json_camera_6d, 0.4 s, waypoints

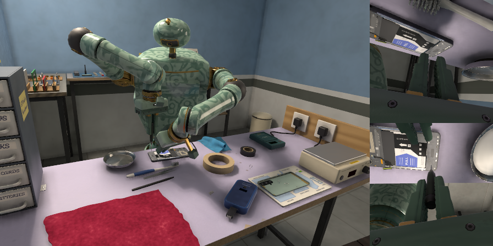R -125 29 834, -6 94 34, -77 17 -62, 11. L -86 97 809, -48 50 73, -77 17 -62, 10. Base. Camera 419, 5 -94 -34
{"right": {"position": [-0.125, 0.029, 0.834], "rotation": [0.637, 0.295, -0.712, -0.768, 0.173, -0.616], "gripper": 0.011}, "left": {"position": [-0.086, 0.097, 0.809], "rotation": [0.433, 0.850, -0.299, -0.766, 0.172, -0.620], "gripper": 0.010}, "base": [0.000, 0.000, 0.000]}

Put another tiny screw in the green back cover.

{"right": {"position": [-0.124, 0.033, 0.836], "rotation": [0.638, 0.286, -0.715, -0.768, 0.167, -0.618], "gripper": 0.000}, "left": {"position": [-0.085, 0.097, 0.809], "rotation": [0.433, 0.850, -0.299, -0.765, 0.172, -0.620], "gripper": 0.010}, "base": [0.000, 0.000, 0.000]}
